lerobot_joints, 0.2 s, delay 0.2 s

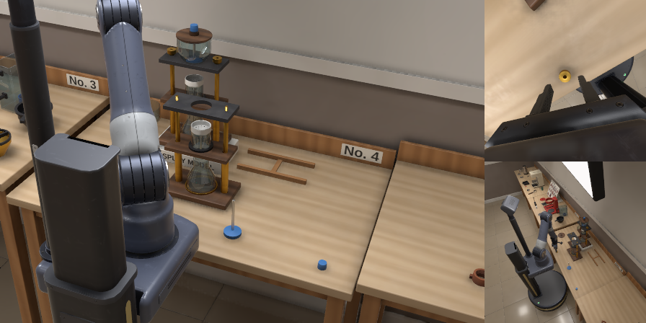R joints -37 42 124 -1 14 -125, 278 162 803, 0 0 -100, -31 -95 0, 52. Torso joints 512. Base. Camera -970 -592 1878, 79 27 -55, 35 -94 4
{"j1.pos": -36.6, "j2.pos": 41.5, "j3.pos": 124.4, "j4.pos": -0.5, "j5.pos": 14.1, "j6.pos": -124.6, "grip.pos": 47, "t1.pos": 512.0, "forward.pos": 0.0, "left.pos": 0.0, "turn_left.pos": 0.0}

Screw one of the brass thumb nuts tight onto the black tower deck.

{"j1.pos": -36.6, "j2.pos": 49.4, "j3.pos": 123.0, "j4.pos": -0.4, "j5.pos": 7.4, "j6.pos": -124.7, "grip.pos": 47, "t1.pos": 512.0, "forward.pos": 0.0, "left.pos": -0.3, "turn_left.pos": 0.0}
